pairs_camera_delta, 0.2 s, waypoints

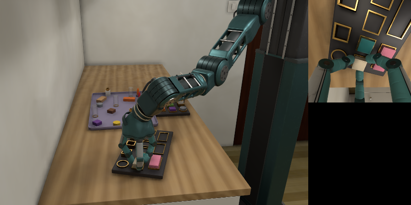R -48 176 830, -2 93 37, 92 16 -35, 29, tips 0 -21 152, 21 12 152, -21 12 152. Base. Camera 510, 2 -93 -37

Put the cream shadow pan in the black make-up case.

position x=+0 y=+1 z=+0 grip=+2 thumb thumb_x=+0 thumb_y=-1 thumb_z=+0 index index_x=+1 index_y=+0 index_z=+0 middle middle_x=-1 middle_y=+0 middle_z=+0 | base forward=+0 left=+0 turn_left=+0.0
